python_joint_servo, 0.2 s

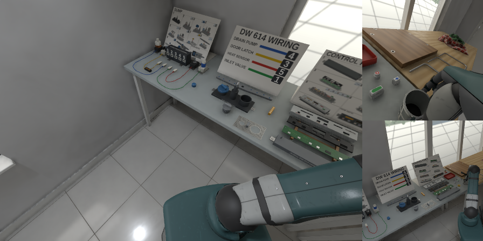R joints 98 37 93 8 31, -6 -667 52, 29 -19 -94, -54 -84 0, 35, tips 15 13 125, 15 81 126, 6 44 74. Torso joints 492. Base. Camera 14 159 657, 61 -11 -78, -18 -98 0
arm.servo_j([1.715, 0.651, 1.621, 0.142, 0.542])
arm.gripper.move(0.035)
arm.move_thumb(0.015, 0.013, 0.125)
arm.move_index(0.015, 0.081, 0.126)
arm.move_middle(0.006, 0.044, 0.074)
torso.move(0.492)
base.move(0.000, 0.000, 0.000)

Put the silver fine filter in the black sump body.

arm.servo_j([1.715, 0.648, 1.623, 0.144, 0.542])
arm.gripper.move(0.019)
arm.move_thumb(0.016, 0.021, 0.124)
arm.move_index(0.016, 0.072, 0.125)
arm.move_middle(0.006, 0.044, 0.072)
